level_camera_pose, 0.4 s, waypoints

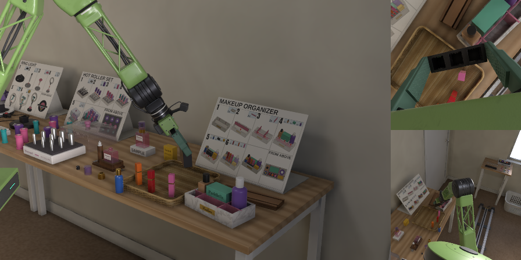R -35 555 1537, 54 84 9, 18 -1 -98, 92. Base. Camera 745, 0 31 95, 100 0 0
R491639634554584509518499402092 B500500500

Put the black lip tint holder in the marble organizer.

R509642611545583532560499420083
